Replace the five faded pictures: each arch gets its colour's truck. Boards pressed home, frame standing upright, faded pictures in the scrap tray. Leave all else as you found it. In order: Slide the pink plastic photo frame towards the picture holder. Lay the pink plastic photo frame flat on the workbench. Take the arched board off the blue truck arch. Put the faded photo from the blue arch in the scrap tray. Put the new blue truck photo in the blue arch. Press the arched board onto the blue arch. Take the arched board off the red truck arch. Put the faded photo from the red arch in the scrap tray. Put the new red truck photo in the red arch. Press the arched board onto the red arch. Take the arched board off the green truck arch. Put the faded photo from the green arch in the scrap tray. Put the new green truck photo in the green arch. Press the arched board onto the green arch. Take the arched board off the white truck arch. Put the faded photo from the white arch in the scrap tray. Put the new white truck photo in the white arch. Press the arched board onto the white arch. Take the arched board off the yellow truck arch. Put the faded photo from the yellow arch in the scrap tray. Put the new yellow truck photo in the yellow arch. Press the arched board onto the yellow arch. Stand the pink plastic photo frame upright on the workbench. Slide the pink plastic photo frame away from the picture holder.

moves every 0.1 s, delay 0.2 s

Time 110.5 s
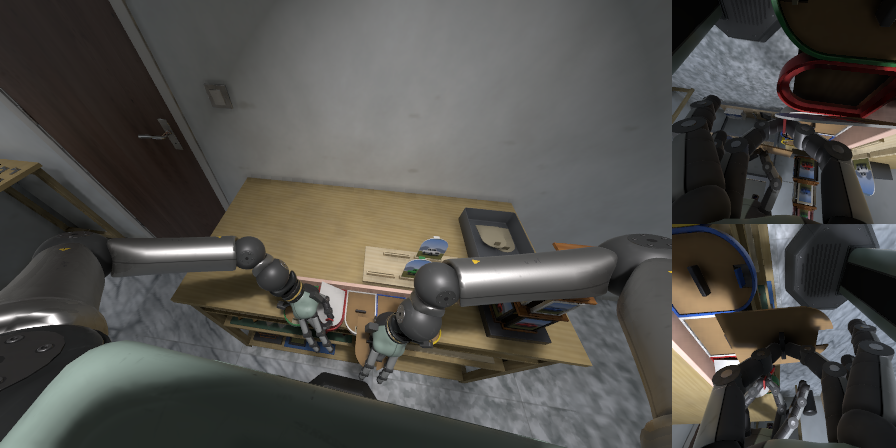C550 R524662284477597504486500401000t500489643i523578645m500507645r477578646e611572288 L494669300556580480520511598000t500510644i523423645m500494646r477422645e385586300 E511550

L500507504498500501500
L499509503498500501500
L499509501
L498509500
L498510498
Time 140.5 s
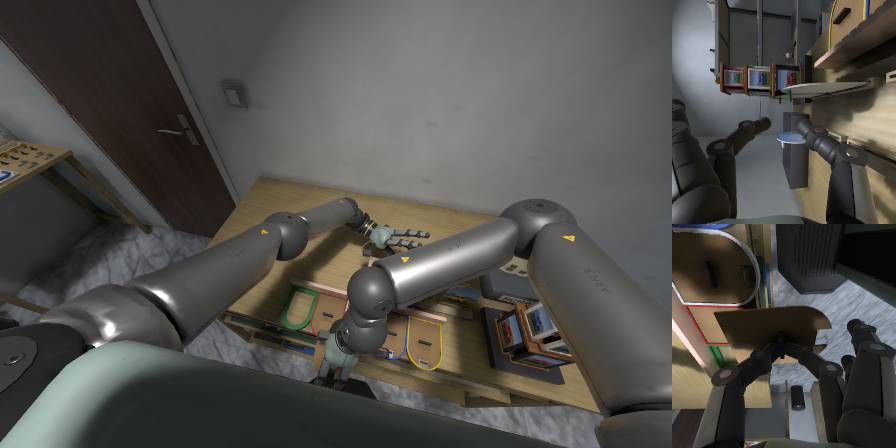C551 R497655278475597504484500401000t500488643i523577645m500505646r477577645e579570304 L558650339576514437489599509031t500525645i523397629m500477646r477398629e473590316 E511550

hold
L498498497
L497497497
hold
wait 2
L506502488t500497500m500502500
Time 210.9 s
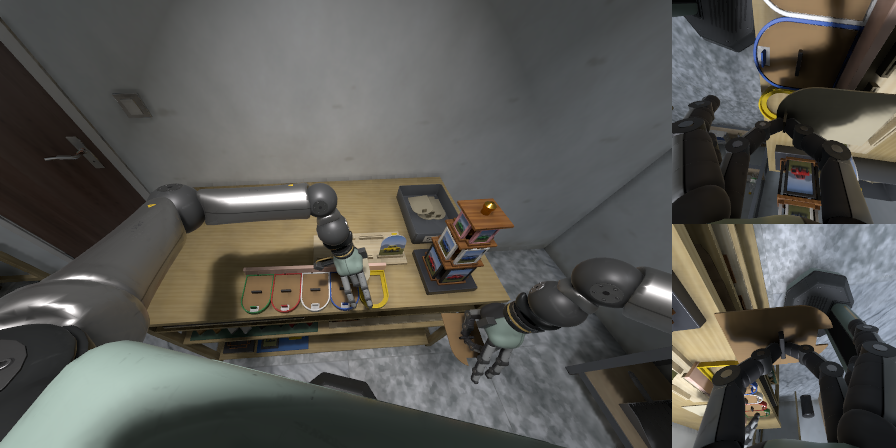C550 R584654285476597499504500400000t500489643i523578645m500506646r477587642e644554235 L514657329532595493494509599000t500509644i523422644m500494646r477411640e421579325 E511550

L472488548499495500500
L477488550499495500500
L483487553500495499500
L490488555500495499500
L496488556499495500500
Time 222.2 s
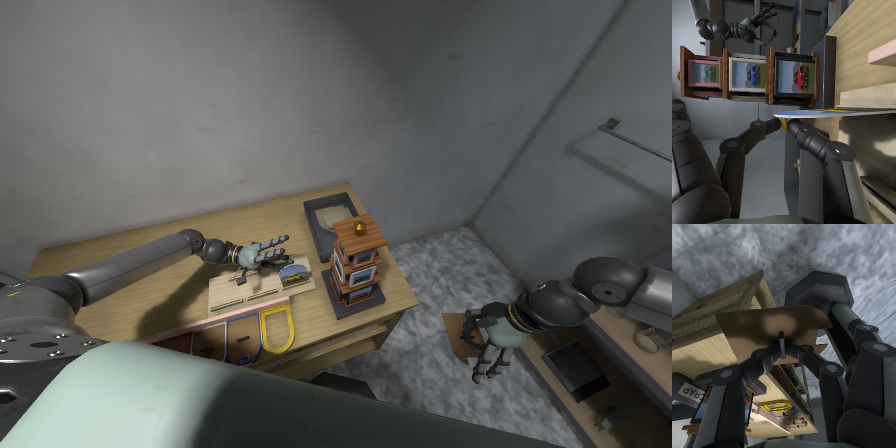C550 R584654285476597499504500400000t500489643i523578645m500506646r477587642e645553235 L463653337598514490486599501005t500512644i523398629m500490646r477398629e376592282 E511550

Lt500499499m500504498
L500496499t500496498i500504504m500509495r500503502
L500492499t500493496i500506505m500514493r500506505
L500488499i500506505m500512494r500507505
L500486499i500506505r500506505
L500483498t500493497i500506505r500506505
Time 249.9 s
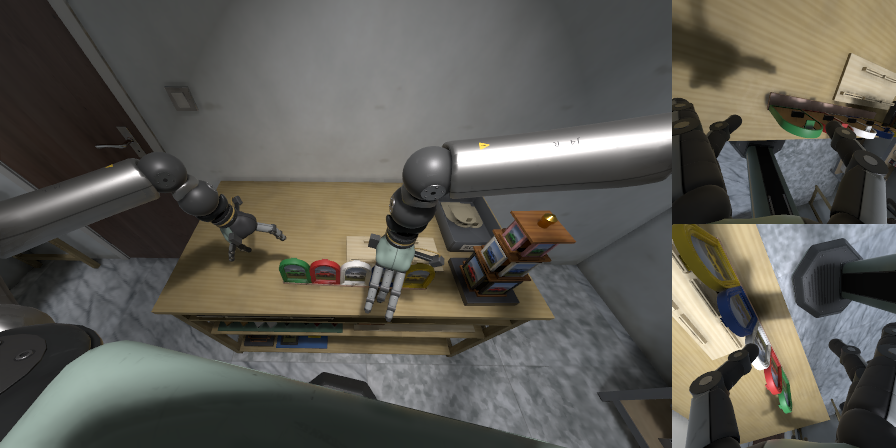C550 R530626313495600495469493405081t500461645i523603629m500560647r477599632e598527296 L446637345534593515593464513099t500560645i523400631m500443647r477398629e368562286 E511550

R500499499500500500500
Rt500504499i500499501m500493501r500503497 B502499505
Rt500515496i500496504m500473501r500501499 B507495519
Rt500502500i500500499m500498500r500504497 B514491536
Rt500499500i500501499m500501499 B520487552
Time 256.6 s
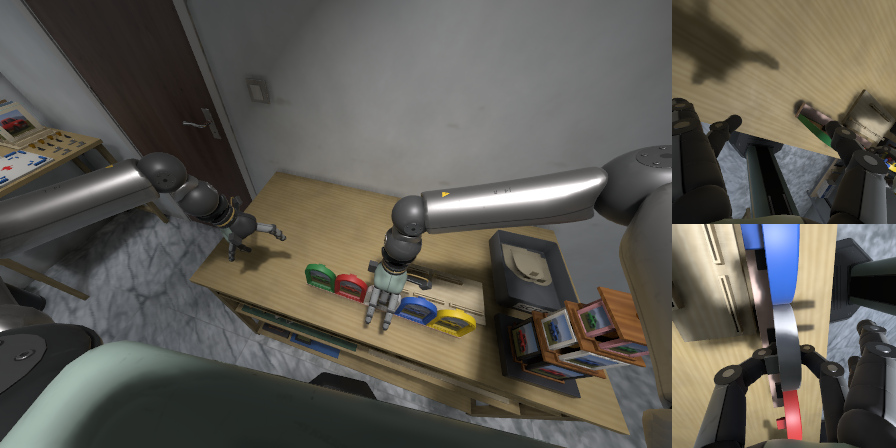C551 R533653313497600493467493406000t500490644i523584642m500507646r477584642e596544300 L446637345534593515593464513099t500560645i523400631m500443647r477398629e367562285 E511550

hold
Ri500498500r500497501
hold
hold
hold
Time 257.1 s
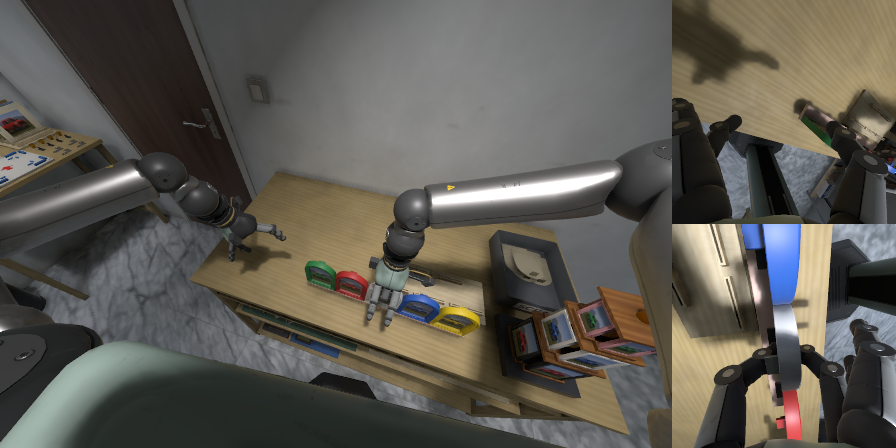C551 R533649313497600493467493406000t500490644i523579645m500507646r477580644e597542299 L446637345534593515593464513099t500560645i523400631m500443647r477398629e367562285 E511550

R501497498
hold
hold
hold
hold
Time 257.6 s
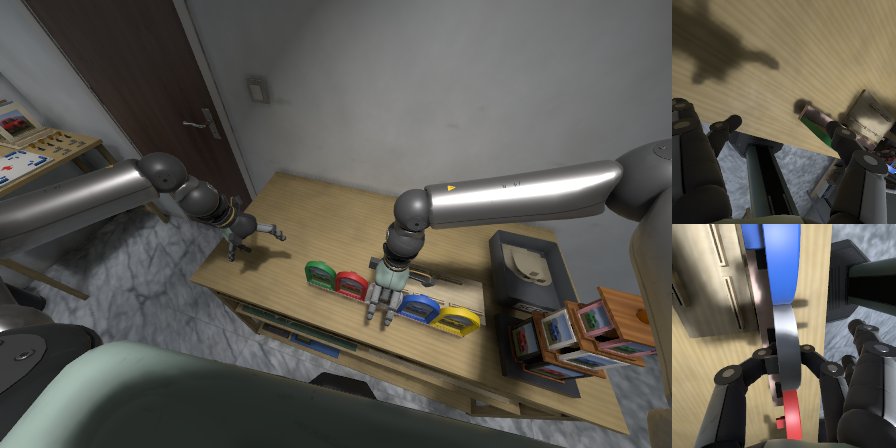C551 R533649313497600493467493406000t500490644i523578645m500507646r477578645e597542299 L446637345534593515593464513099t500560645i523400631m500443647r477398629e367562286 E511550

hold
hold
R503485500500501500500
R508474503501501499500
R521475513502502499500
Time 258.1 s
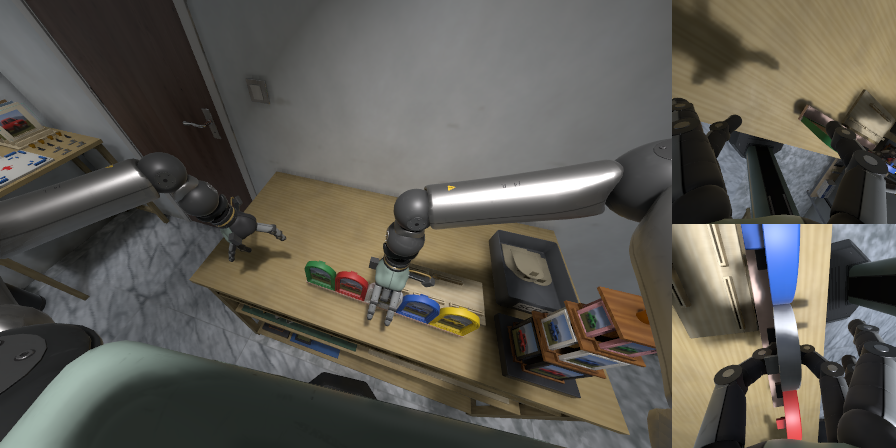C551 R533649313497600493467493406000t500490644i523578645m500507646r477578645e597542299 L446637345534593515593464513099t500560645i523400631m500443647r477398629e367562286 E511550

R534482523502503499500
R541490530502504499500e516491488
R539495533502504498500e511494492
R536497537503504498500e505498496
R532498540503503498500e500499500
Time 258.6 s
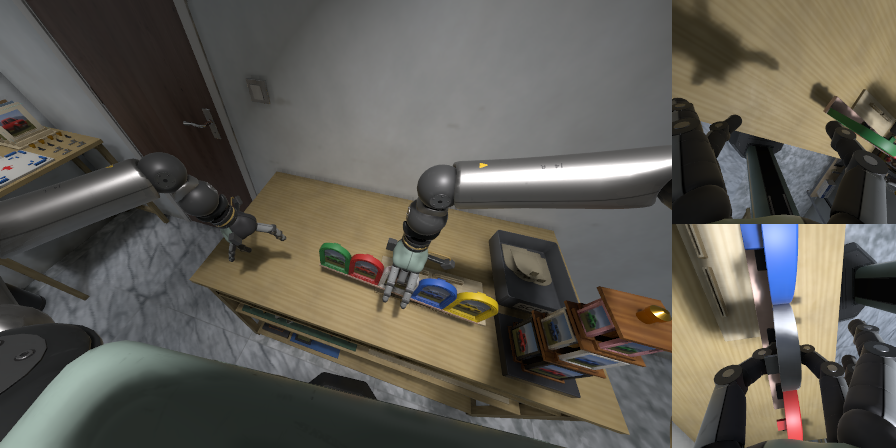C550 R546640323499600496462496407000t500490644i523578644m500507646r477578645e605535294 L446637345534593515593464513099t500560645i523400631m500443647r477398629e367562286 E511550

R527499541503503498500e494501504
R522498543503504499500e488502508
R519498546503504499500e482505512
R515498549504504498500e474505516
R510501549504504498500
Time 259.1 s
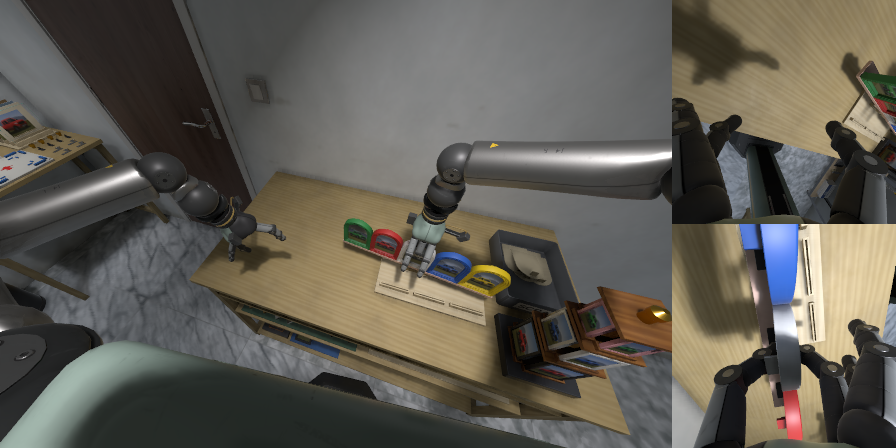C551 R562641345501600500456500410000t500490644i523578644m500507646r477578645e604535294 L446637345534593515593465513099t500560645i523400631m500443647r477398629e367562285 E511550

R506504549503503498500
R503510547503503498500
R500517542
R499523523502501499500
R500526508
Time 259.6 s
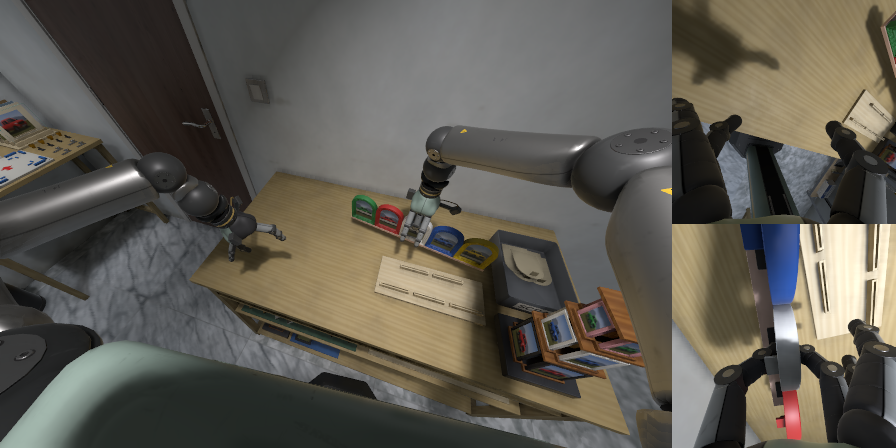C551 R567644372504600504450505413000t500490644i523578644m500507646r477578645e586542304 L446637345533593515593465513099t500560645i523400631m500443647r477398629e367562285 E511550

R503521501
R505513502
R506505505
R506500508e477520502
R505500507e475521501
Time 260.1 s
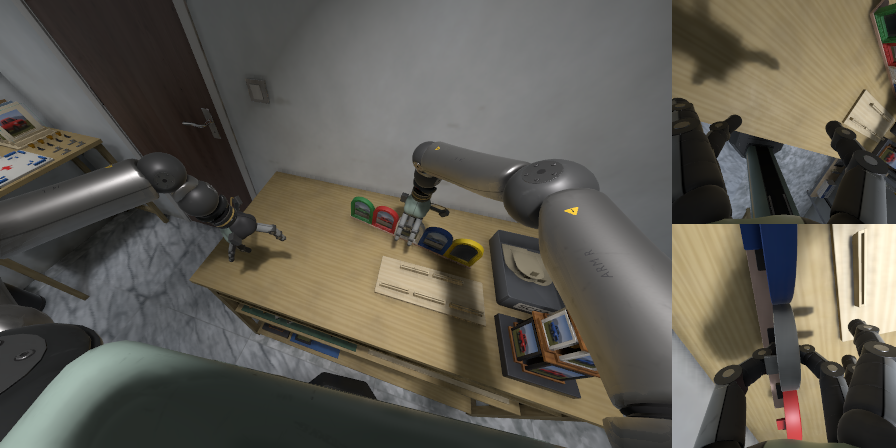C551 R568657380505600505450506414000t500490644i523578644m500507646r477578645e575555307 L446637344533593515593465513099t500560645i523400631m500443647r477398629e367562285 E511550

R504500505e479514501
R503499502501500500500
hold
hold
hold
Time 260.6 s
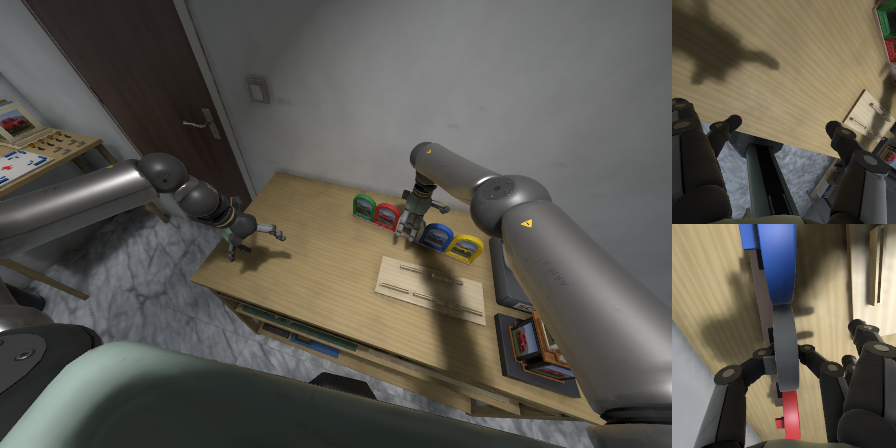C551 R570657384505600505450506414000t500490644i523578644m500507646r477578645e567561308 L446637345534593515593464513099t500560645i523400631m500443647r477398629e367562285 E511550

R501500497t500522487m500464476
R501499497t500508496m500486494
Rt500499500m500500501
R501499498m500501500
R501499498
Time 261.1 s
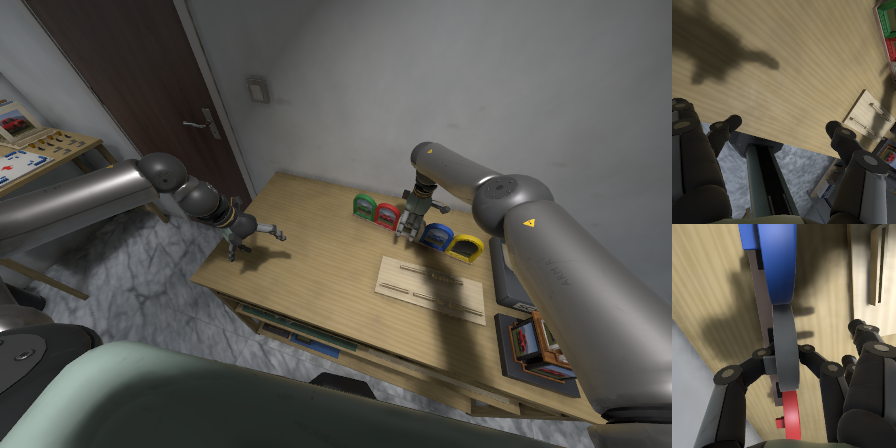C551 R571657384505600505449507414001t500489644i523578644m500508646r477578645e567561308 L446637345534593515593464513099t500560645i523400631m500443647r477398629e367562285 E511550

R501499498t500500499m500500499
R501499498t500498499i500502499m500502499r500502499
R501499499t500492500i500509496m500509499r500509495
R501498499t500487501i500516491m500514500r500516491
R501498498t500482501m500514501r500517490
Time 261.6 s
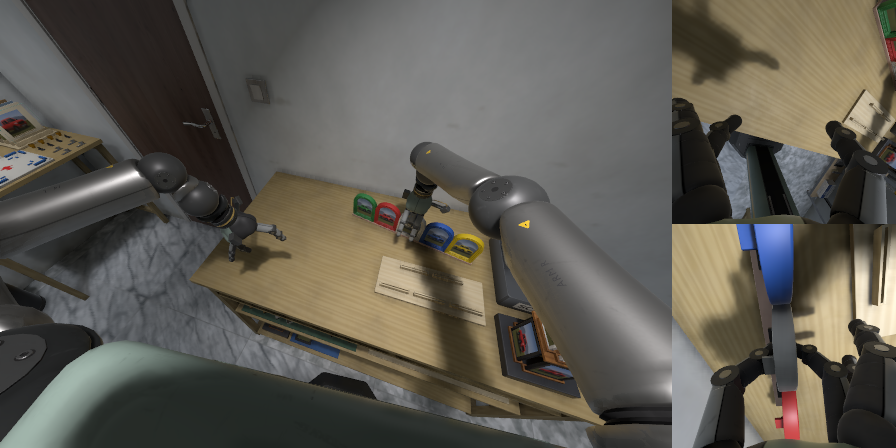C551 R571657385505600505449507414007t500486644i523579644m500510646r477579644e566562308 L446637345534593515593464513099t500560645i523400631m500443647r477398629e367562285 E511550

Rt500479500i500513491m500512501r500515490
R501497497t500478499i500509493m500511500r500510493
R501490497t500481499i500507495m500511500r500506495
R501481496t500490500i500505496m500512500r500503497
R501473496t500494501m500512500r500502498
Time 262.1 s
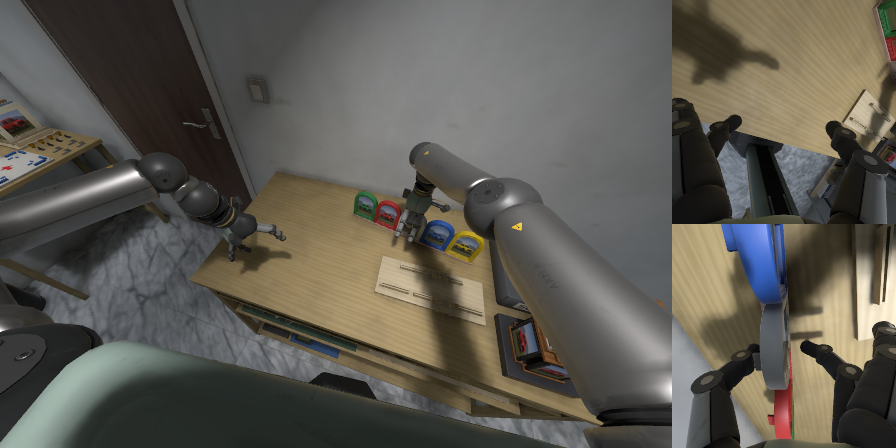C551 R571657386505600505449507414049t500462644i523598633m500528647r477600631e564562308 L446637345534593515593464513099t500560645i523400631m500443647r477398629e367562285 E511550

R501467496t500498501i500502498m500510500
R500465494t500500501m500506500r500503498
R498465489t500502500r500504496
R491465479r500502498
R485465469t500501500
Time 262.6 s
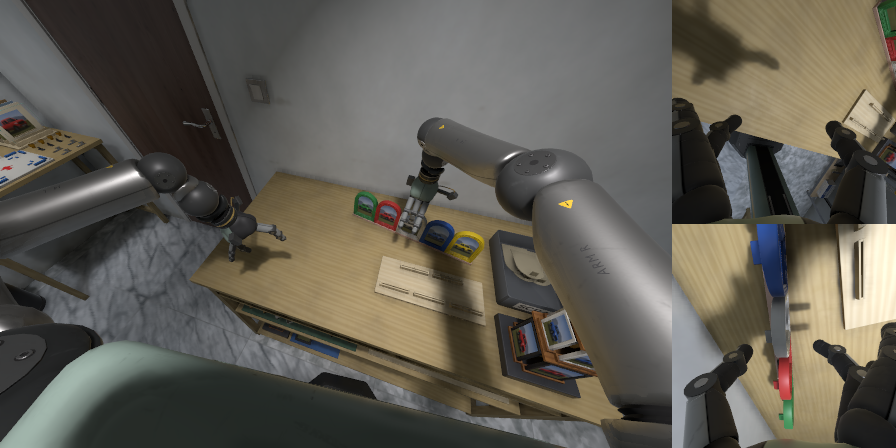C551 R571641385505600506449508414071t500454645i523602629m500542647r477601631e571550308 L446637345534593515593464513099t500560645i523400631m500443647r477398629e367562285 E511550

R482464464
R481465463e521467487
R483472469e510469489
R487480476e503476492
R493489486e499486496
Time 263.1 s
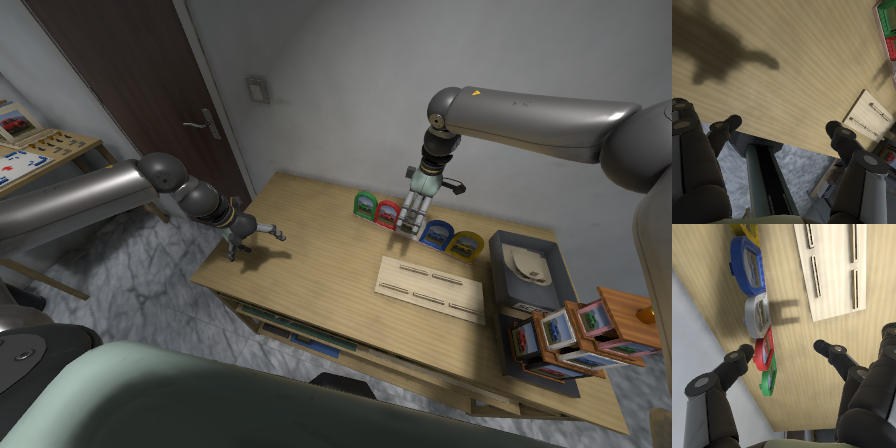C551 R562622369505600507449508414070t500455645i523602629m500543647r477602629e589531301 L446637345534593515593464513099t500560645i523400631m500443647r477398629e367562286 E511550

hold
hold
hold
R501499498
hold
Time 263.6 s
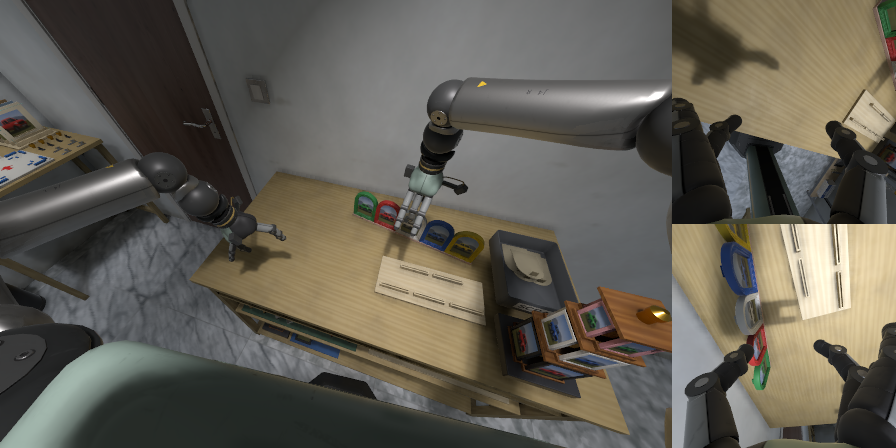C551 R559618365505600506449507414070t500455645i523602629m500543647r477602629e590524298 L446637345534593515593464513099t500560645i523400631m500443647r477398629e367562285 E511550

hold
hold
hold
hold
hold
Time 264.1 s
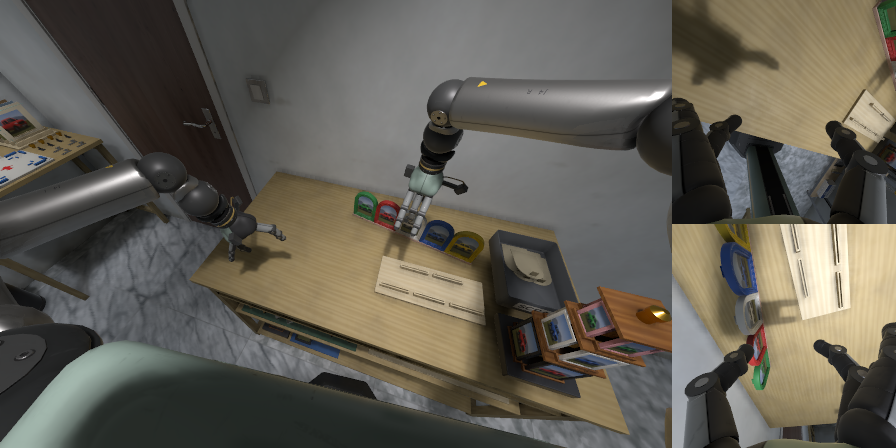C551 R559618365505600506449507414070t500455645i523602629m500543647r477602629e591524298 L446637345534593515593464513099t500560645i523400631m500443647r477398629e367562286 E511550

hold
hold
hold
hold
hold
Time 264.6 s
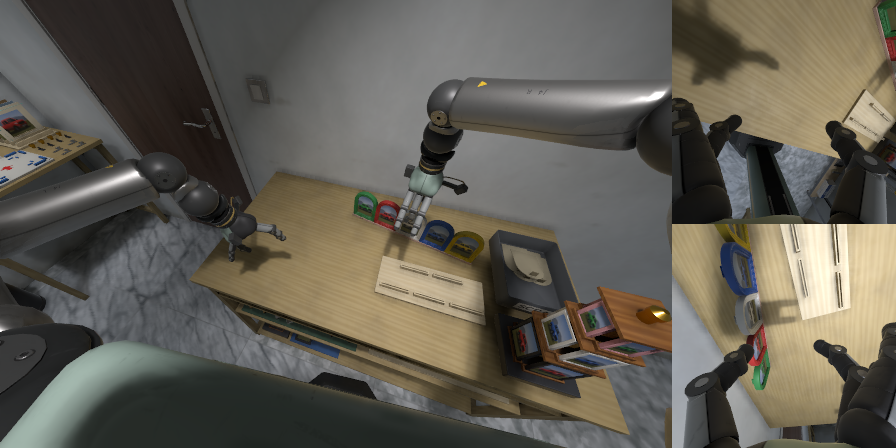C551 R559618365505600506450507414070t500455645i523602629m500543647r477602629e591524298 L446637345534593515593464513099t500560645i523400631m500443647r477398629e367562286 E511550

done
